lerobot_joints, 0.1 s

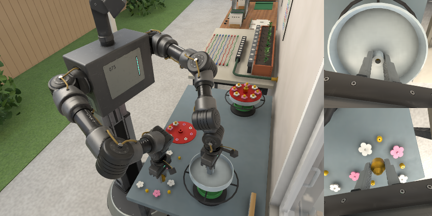R joints 80 15 -116 109 -65 -18 -3, 400 -121 875, 0 0 -100, 9 -100 0, 29. L joints 93 -12 -125 56 -61 22 -11, 592 -3 969, 0 0 -100, 11 -99 0, 23. Torso joints 854. Base. Camera 884 -545 1805, -56 55 -62, 75 65 -10
{"right_j1.pos": 79.6, "right_j2.pos": 15.0, "right_j3.pos": -116.1, "right_j4.pos": 108.7, "right_j5.pos": -65.3, "right_j6.pos": -18.3, "right_j7.pos": -3.4, "right_grip.pos": 26, "left_j1.pos": 93.3, "left_j2.pos": -11.6, "left_j3.pos": -125.1, "left_j4.pos": 56.1, "left_j5.pos": -61.0, "left_j6.pos": 22.1, "left_j7.pos": -11.3, "left_grip.pos": 21, "t1.pos": 854.2, "forward.pos": 0.0, "left.pos": 0.0, "turn_left.pos": 0.0}

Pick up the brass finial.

{"right_j1.pos": 79.6, "right_j2.pos": 15.0, "right_j3.pos": -116.1, "right_j4.pos": 108.6, "right_j5.pos": -65.3, "right_j6.pos": -18.2, "right_j7.pos": -3.4, "right_grip.pos": 0, "left_j1.pos": 92.8, "left_j2.pos": -11.9, "left_j3.pos": -125.4, "left_j4.pos": 55.5, "left_j5.pos": -60.6, "left_j6.pos": 21.8, "left_j7.pos": -11.5, "left_grip.pos": 0, "t1.pos": 854.3, "forward.pos": 0.0, "left.pos": 0.0, "turn_left.pos": 0.0}
